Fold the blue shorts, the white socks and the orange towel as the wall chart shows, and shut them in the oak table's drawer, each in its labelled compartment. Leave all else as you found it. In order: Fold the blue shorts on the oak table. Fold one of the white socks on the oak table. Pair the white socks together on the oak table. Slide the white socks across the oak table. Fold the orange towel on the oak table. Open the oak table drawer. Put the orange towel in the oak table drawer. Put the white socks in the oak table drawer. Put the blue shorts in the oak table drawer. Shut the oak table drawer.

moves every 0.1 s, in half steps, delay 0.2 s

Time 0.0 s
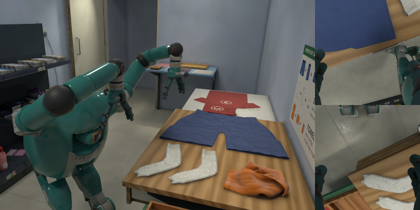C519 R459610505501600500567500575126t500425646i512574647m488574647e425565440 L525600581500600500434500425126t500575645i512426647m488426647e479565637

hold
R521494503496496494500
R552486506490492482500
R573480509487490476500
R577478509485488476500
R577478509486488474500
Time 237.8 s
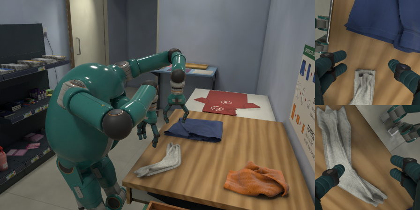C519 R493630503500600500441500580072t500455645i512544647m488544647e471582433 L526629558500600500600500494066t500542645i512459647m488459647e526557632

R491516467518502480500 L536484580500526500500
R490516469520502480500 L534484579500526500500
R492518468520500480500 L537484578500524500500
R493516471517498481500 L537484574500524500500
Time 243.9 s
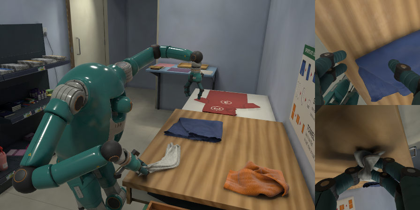C519 R490651478545568557434483573002t500491644i512512646m488507646e393635436 L558615626500600500569500427066t500542645i512459647m488459647e497556670

R500500500
hold
hold
R500498500i500500501
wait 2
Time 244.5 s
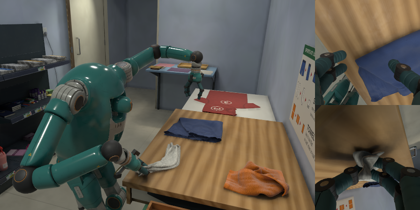C519 R490651478545568557434483573003t500489645i512512646m488508647e393635436 L558615626500600500569500427066t500542645i512459647m488459647e497556670

hold
R503492503491502505500t500500501
R504484506481504509500
R506480505477506512500 L500500500
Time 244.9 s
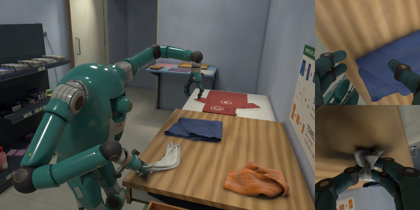C519 R490651478545569557434483573004t500489645i512512647m488508647e393635436 L558615626500600500569500427066t500542645i512459647m488459647e497556670

R508480506477506512500t500501500i500499500e552480473
R507480508478506510500e559480476
R507480508478506510500e562476475
R506480507477506512500m500499500e568472476
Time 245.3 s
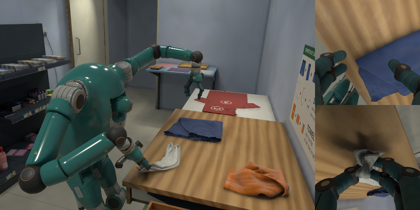C519 R491647479541581542438491578004t500489646i512512647m488508647e402630430 L558615626500600500569500427066t500542645i512459647m488459647e497556670

R507478508477506512500
R511484509480500515500i500499500
R516488509483496519500
R517490510482494520500e592460491
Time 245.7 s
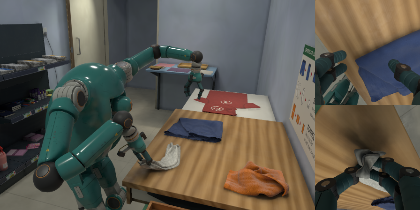C519 R493643480536589526442500581003t500489646i512512647m488507647e416625425 L558615626500600500569500427066t500542645i512459647m488459647e497556670

R517490512484492521500t500501500e589450492
R517488510483494523500e585446497
R517488510483494523500i500498499e582446504
R517488510482494520500e576448510
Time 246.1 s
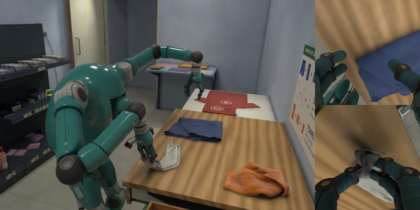C519 R496641482521597516438501579003t500489646i512512647m488507647e435617423 L558616626499600500569500427066t500542645i512459647m488459647e497556670

R517492512484494521500e572454515
R517490512484494521500m500499500e570454521
R517490510482494520500e568454524
R517488510482492520500e565454527
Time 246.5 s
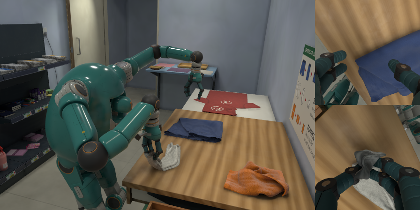C519 R499638484505600503435501576002t500489646i512511647m488507647e452605425 L558615626500600500569500427066t500542645i512459647m488459647e497556670

R517490512484494521500e561458530
R518496515482494520500e560460538
R517506516479494521500e559466544
R516508518477494522500e559466549
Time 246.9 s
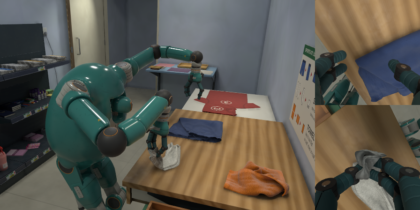C519 R502636487489599490431500573002t500489646i512511647m488507647e466596431 L558615626500600500569500427066t500542645i512459647m488459647e497556670

R514510517477494522500e558470552 L500502500
R516508518478494521500e552466554
R516508518478492521500e550462560
R514510517478492521500e547460565
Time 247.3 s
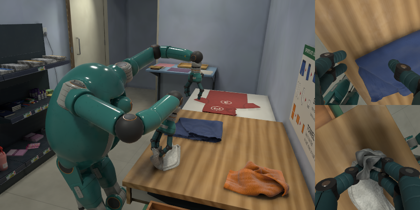C519 R505638490474593472428501569002t500489646i512511647m488506647e479589442 L558615626500600500569500427066t500542645i512459647m488459647e497556670

R514510517478494521500e546462569
R516510518478494521500e541464574
R514510517478494521500e537472578
R512512517478494519500e531480578
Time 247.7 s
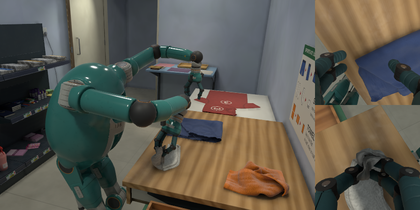C519 R508639493462581456425501566002t500489646i512511647m488506647e489580456 L558615626500600500569500427066t500542645i512459647m488459647e497556670

R511520514481494518500e526490573
R511522514482494516500e522496573
R511522514481496513500e518500576
R509520513481496513500e514504581
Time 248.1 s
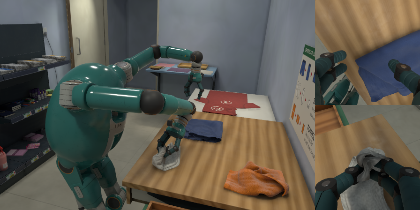C519 R511643496454567442422500562002t500489646i512511647m488506647e496576472 L558616626499600500569500427066t500542645i512459647m488459647e497556670

R508522512483496514500e509510577
R506512507490496508500e504506550
Re503500519
hold
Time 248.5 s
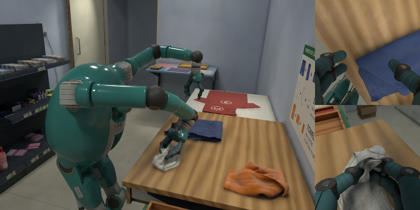C519 R513647499449553433420500560002t500490646i512511647m488506647e499577489 L558615626500600500569500427066t500542645i512459647m488459647e497556670

R500502500500500500500
hold
R499500502
hold
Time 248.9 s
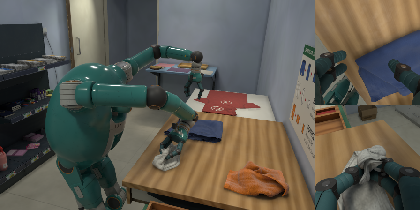C519 R513646499449553432420500560002t500490646i512511647m488506647e499577491 L558615626500600500569500427066t500542645i512459647m488459647e497556670

hold
hold
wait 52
R505502502499500502500
R509504504497500501500e501506522
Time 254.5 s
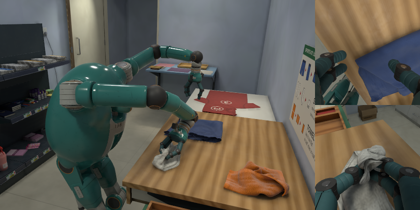C519 R513647499449553432420500560002t500490646i512511647m488506647e499577492 L558615626500600500569500427066t500542645i512459647m488459647e497556670

R510506507497500503500e500506529
R510506507497500503500e500506529
R506506505
hold
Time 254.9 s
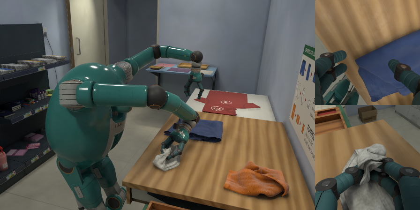C519 R514647500448551431420500560002t500490646i512511647m488506647e499578495 L558615626500600500569500427066t500542645i512459647m488459647e497556670

hold
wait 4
R498502499
hold
hold
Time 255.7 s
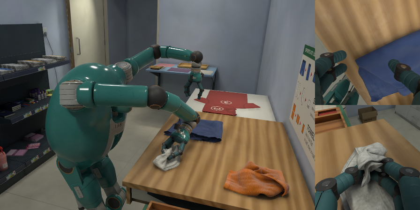C519 R515648500448550431420500560002t500490646i512511647m488506647e499579497 L558615626500600500569500427066t500542645i512459647m488459647e497556670

hold
Rt500499500i500501500m500502500
Rt500491500i500508500m500511500
Rt500483500i500516500m500520500
Rt500482500i500517500m500521500
hold
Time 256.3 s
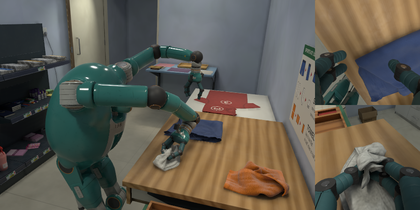C519 R515648500448550431420500560007t500487646i512513647m488509647e499579497 L558615626500600500569500427066t500542645i512459647m488459647e497556670

hold
hold
hold
hold
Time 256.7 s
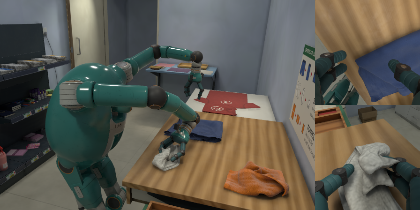C519 R515648500448550431420500560042t500470646i512529647m488529647e499579497 L558615626500600500569500427066t500542645i512459647m488459647e497556670

hold
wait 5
R502498501e499494508
R503496503e499490513
R505496504501500498500e501488513
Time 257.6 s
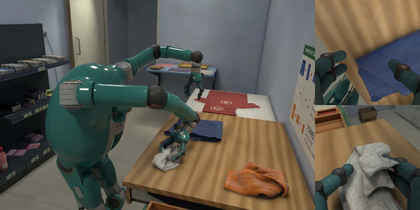C519 R515648500448550431420500560044t500469646i512530647m488530647e499579497 L558615626500600500569500427066t500542645i512459647m488459647e497556670

R503500503e500490511
R503498503e500490511
R503496503e500490511
R502498505e500492511
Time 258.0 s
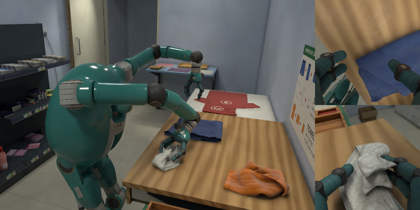C519 R516648501448551431420500560044t500469646i512530647m488530647e499577500 L558615626499600500569500427066t500542645i512459647m488459647e497556670

R503498503501500498500e499492508
hold
hold
hold
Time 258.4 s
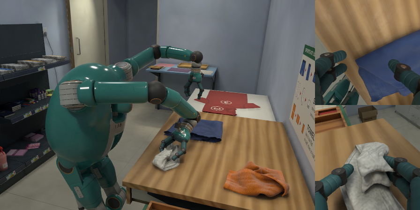C519 R516647502449551431420500560044t500469646i512530647m488530647e499575502 L558615626500600500569500427066t500542645i512459647m488459647e497556670

hold
R508484517503492499500t500492500i500508500m500507500
R515470535506484496500t500484500i500516500m500516500
R520464544509480495500t500484500i500516500m500516500
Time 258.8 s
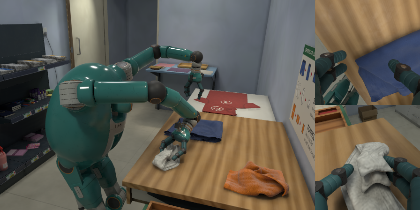C519 R516647502449552431420500560044t500469646i512530647m488530647e499575502 L558615626500600500569500427066t500542645i512459647m488459647e497556670

R518468543509480495500
R514480546509480495500t500496499
R509494552508476497500e492484538
R506500555510474498500e491486540
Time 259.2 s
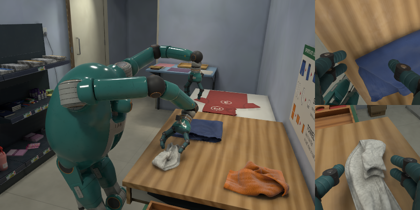C519 R520640510460557428413500549075t500453646i512545647m488546647e498569507 L558615626500600500569500427066t500542645i512459647m488459647e497556670

R506498555510474498500e491488533
R506498555511474496500e494490532
R506502555508476497500e490494531
R508498554509476495500e490490533
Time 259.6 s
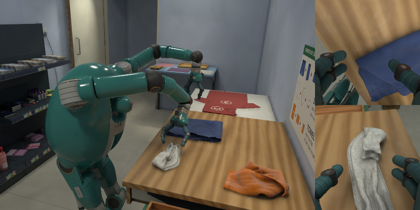C519 R522639521475562426405499532078t500452645i512547647m488547647e496566514 L558615626500600500569500427066t500542645i512459647m488459647e497556670

R506498551508476497500
R503500532505484498500
hold
hold
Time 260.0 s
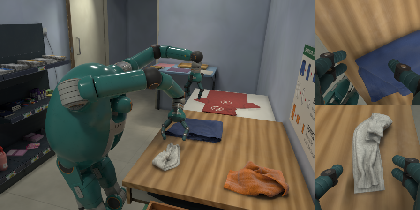C519 R524639533490567427401500514078t500452645i512547647m488547647e494564521 L558615626500600500569500427066t500542645i512459647m488459647e497556670

hold
hold
R500514496503504503500
R500528491504508506500
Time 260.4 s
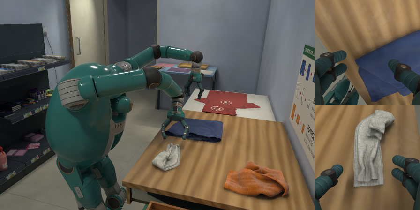C519 R524640534492568427401500512078t500452645i512547647m488547647e493564521 L558615626500600500569500427066t500542645i512459647m488459647e497556670

R500536489505508509500
R500534491505508509500
R500534491505510509500
R501532492503508508500
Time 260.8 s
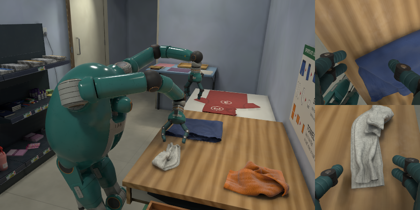C519 R524644533486569429401496516078t500452645i512547647m488547647e495569520 L558615626500600500569500427066t500542645i512459647m488459647e497556670

R501526494502504505500
R501516498
R500508500
hold
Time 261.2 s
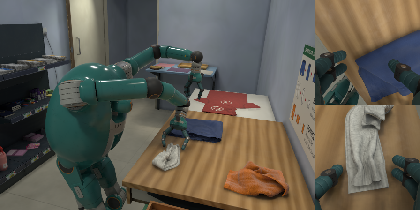C519 R524651531478570432403490521078t500452645i512547647m488547647e495576519 L558615626500600500569500427066t500542645i512459647m488459647e497556670

hold
Rt500499501
Rt500505501i500496500m500496500
R498506499503502503500t500512501i500488500m500488500
R498504499t500511500i500488500
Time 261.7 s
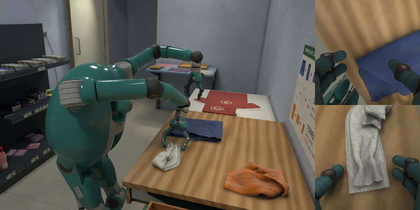C519 R524651531479570432403491521077t500453645i512547647m488547647e495576519 L558615626500600500569500427066t500542645i512459647m488459647e497556670

R498504499502502505500t500511500i500488500m500488500
Rt500511500i500488500m500488500
R497506501500502504500t500512500i500488500m500488500
R497506501500502504500t500512500i500488500m500487500
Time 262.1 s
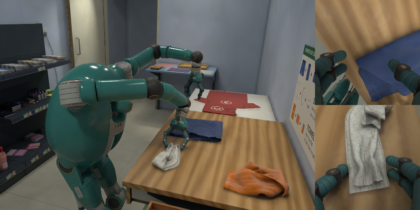C519 R524651531477570432403490522058t500462646i512535647m488539647e495576519 L558615626500600500569500427066t500542645i512459647m488459647e497556670

R500506500501502503500t500513500i500487500m500487500
R503506499501502503500t500513500i500489500m500486499
R503506499502504501500t500506500i500494500m500485499
R503506499502504501500t500506500i500497500m500484499
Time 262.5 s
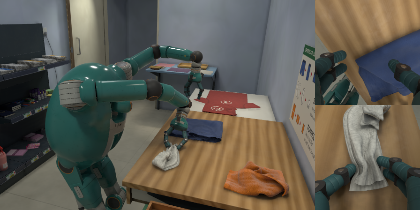C519 R523651531475569432404487524037t500473646i512522647m488533648e495578520 L558615626500600500569500427066t500542645i512459647m488459647e497556670

R505506498500504500500m500484499
R504506500500502500500t500511496i500492497m500490496
R505506498500502500500t500519491i500484494m500482493
R503506497500504500500t500519491i500484494m500481493
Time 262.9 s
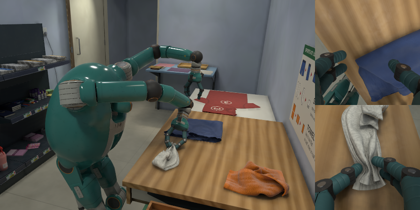C519 R523651531470569434405484526019t500484646i512514647m488527649e495579520 L558615626500600500569500427066t500542645i512459647m488459647e497556670

R503504499500504500500t500510496i500490497m500488497
Rt500506497i500492497m500493498
Rt500504498i500493498m500496499
R502502501t500502500i500495499m500498500
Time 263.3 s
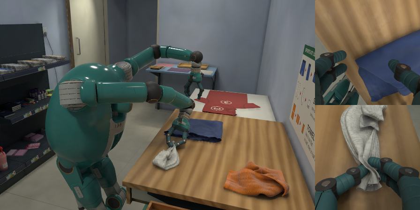C519 R524651531468569435406482529002t500494643i512508645m488517645e495581521 L558615626500600500569500427066t500542645i512459647m488459647e497556670

Rt500501500i500497499m500499500
Rt500500501i500498500m500500501
Rt500499501
R500502500i500499500m500501501
hold
R500502500
R500500500
Rt500499501
hold
R500500500
hold
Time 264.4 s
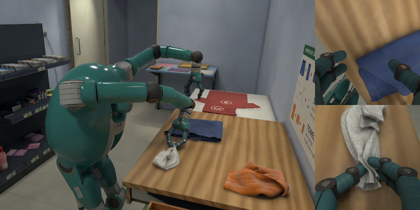C519 R524651531468569435406483529005t500491645i512508646m488518646e495581520 L558615626500600500569500427066t500542645i512459647m488459647e497556670

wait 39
R499490493508498493500e509458475
R499480488517496486500
R496474485521496483500
R495474487521496483500
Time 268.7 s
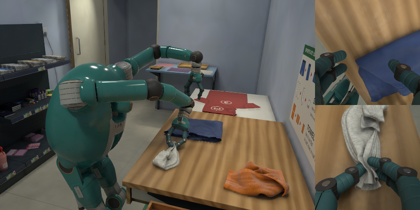C519 R524649530471572437405486527006t500490646i512508646m488518646e495577518 L558615626500600500569500427066t500542645i512459647m488459647e497556670

R497474488521494483500
R497474488521494483500
R495476487522496486500
R496476485522498486500
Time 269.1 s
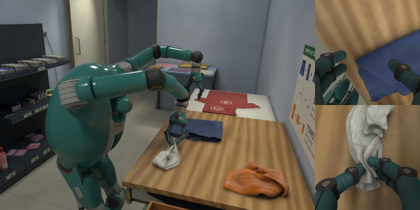C519 R523644528484584449402494521006t500490646i512508646m488518646e497562504 L558615626500600500569500427066t500542645i512459647m488459647e497556670

R495478482524502487500e487460432
R495482478526508490500e483466426
R495486476527512493500
R494486473527512493500
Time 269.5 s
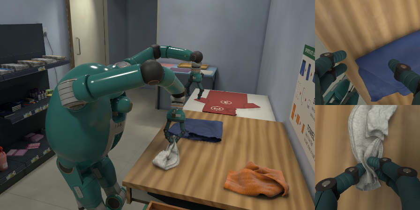C519 R523640525493592461402501520006t500490646i512508646m488518646e495552490 L558615626500600500569500427066t500542645i512459647m488459647e497556670

R494486475527512493500
R495486476526510492500
R495486476526510492500
R494486473527512493500
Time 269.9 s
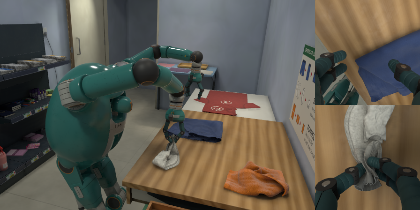C519 R522637520497599484404502529006t500490646i512508646m488518646e490548473 L558615626500600500569500427066t500542645i512459647m488459647e497556670

R494486473527512493500e460496429
R494488475526510492500
R491494476525512489500
R488504477525514487500
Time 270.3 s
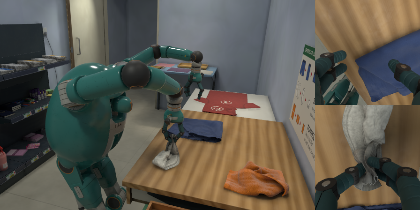C519 R521634515502600504407501537006t500490646i512508646m488518646e483547457 L558615626500600500569500427066t500542645i512459647m488459647e497556670

R488504479525514487500
R488504479524514487500
R488504479524516485500
R488506479524516485500
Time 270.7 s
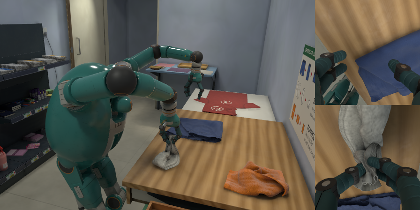C519 R519634511513597522411501546006t500490646i512508646m488518646e473549443 L558615626500600500569500427066t500542645i512459647m488459647e497556670

R488506479524514487500
R487504481524514487500
R487504481524514487500
R487506481524514485500e444518464
